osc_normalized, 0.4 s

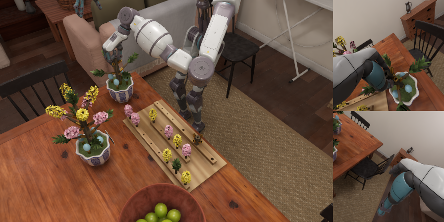R 469 -504 1114, 0 0 -100, 100 0 0, 119, tips 21 -14 152, 30 130 154, 6 130 155. L 597 -46 1048, 0 -2 -100, -100 2 0, 15, tips 21 -32 153, 23 -80 156, 9 -55 84. Base. Camera 1083 948 1866, -42 -50 -76, -75 66 -1

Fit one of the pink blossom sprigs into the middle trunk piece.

[0.000, 0.000, 0.000, 0.000, 0.000, 0.000, -1.00, 0.000, 0.000, 0.000, 0.000, 0.000, 0.000, 0.000, 0.000, 0.000, 0.000, 0.000, 0.000, 0.000, 0.000, 0.000, 0.62, -0.002, 0.026, -0.001, -0.007, -0.045, -0.006, 0.000, 0.006, 0.044, 0.000, 0.000, 0.000]
